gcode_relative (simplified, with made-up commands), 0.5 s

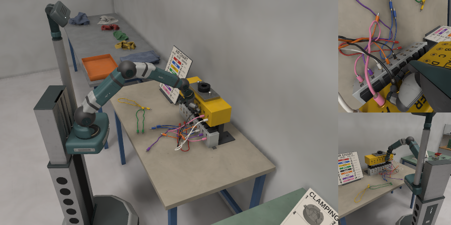R 704 215 1012, 68 -35 -64, -20 75 -63, 1, tips 19 35 105, 18 58 108, 6 45 62. Base. Camera 515 -1315 2060, 0 83 -56, 100 -1 -1

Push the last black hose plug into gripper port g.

G91 G1 X-1.9 Y-0.3 Z-2.2 A-0.3 B0.4 C0.5 S0.6
M100 (thumb) -1.0 -6.7 4.5
M100 (index) -3.1 8.0 7.4
